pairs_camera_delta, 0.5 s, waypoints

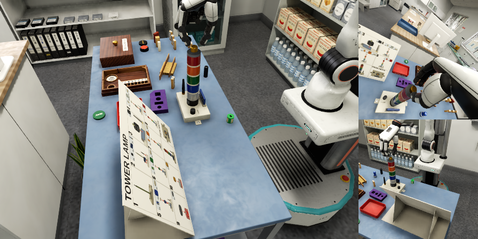R 56 -274 817, -3 70 71, -99 -10 6, 29, tips 21 41 177, 34 92 178, 9 92 177, -14 57 94, -30 55 85. Base. Camera 710, -2 -70 -71

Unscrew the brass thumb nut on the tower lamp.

position x=-1 y=+1 z=+0 rotation rx=+1.6 ry=+25.9 rz=+26.9 grip=-1 thumb thumb_x=+0 thumb_y=+0 thumb_z=+0 index index_x=+0 index_y=-1 index_z=+0 middle middle_x=+0 middle_y=+0 middle_z=+0 ring ring_x=+0 ring_y=+1 ring_z=-1 little little_x=+0 little_y=+1 little_z=+0 | base forward=+0 left=+0 turn_left=+0.0
